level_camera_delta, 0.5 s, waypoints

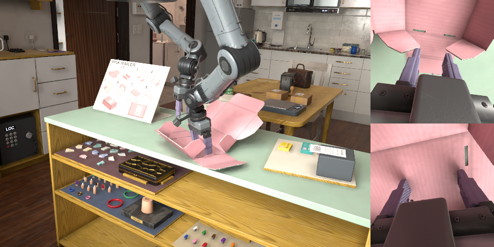R 87 492 1254, 18 98 10, 48 0 -88, 86. L 8 400 1400, -5 100 2, -88 -4 -47, 41. Base. Camera 509, 1 30 95, 100 -4 0

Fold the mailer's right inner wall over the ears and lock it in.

R500508499501500500499 L526505518495499510553 B500500500
